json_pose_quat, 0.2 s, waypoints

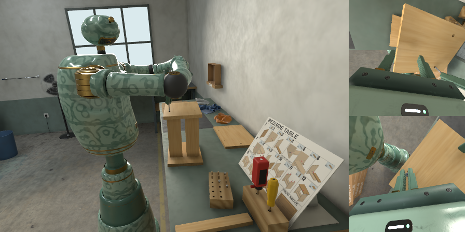R 329 28 1177, -31 30 -90, 70 71 0, 8. L 407 186 1161, 1 -29 -96, -8 -95 29, 60. Base. Camera 284 -994 1443, 7 94 -32, 99 -9 -7
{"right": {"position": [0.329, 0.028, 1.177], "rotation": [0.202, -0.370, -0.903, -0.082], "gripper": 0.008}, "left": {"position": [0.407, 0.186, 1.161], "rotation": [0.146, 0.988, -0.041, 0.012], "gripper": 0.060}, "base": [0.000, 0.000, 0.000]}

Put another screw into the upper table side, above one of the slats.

{"right": {"position": [0.328, 0.028, 1.165], "rotation": [0.203, -0.370, -0.903, -0.083], "gripper": 0.000}, "left": {"position": [0.408, 0.186, 1.161]}}
